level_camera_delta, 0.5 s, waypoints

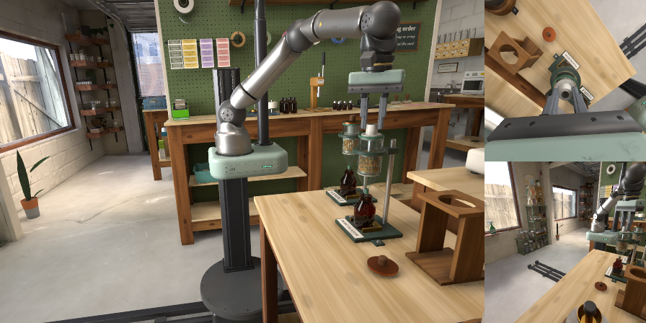R 308 107 651, 0 100 1, -85 0 53, 25. Base. Camera 394, -1 27 96, 100 5 0

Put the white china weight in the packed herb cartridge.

R500536500500500500477
